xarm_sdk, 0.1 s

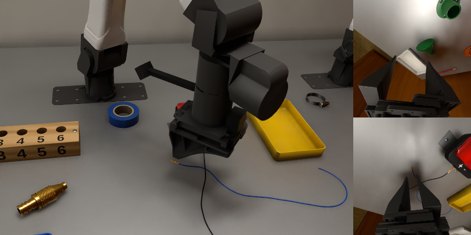R 300 -180 39, -1 1 -100, -74 67 1, 22. L 348 309 133, 37 -6 -93, -48 84 -24, 75. Camera 739 -317 453, -77 22 -60, 22 97 8
right.set_servo_cartesian([300.0, -179.6, 39.2, 179.5, 0.1, -132.1])
right.set_gripper_position(250)
left.set_servo_cartesian([348.1, 309.2, 133.0, -165.5, 16.3, -146.2])
left.set_gripper_position(850)

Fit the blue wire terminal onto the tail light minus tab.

right.set_servo_cartesian([299.2, -180.8, 39.4, 179.3, -0.3, -131.2])
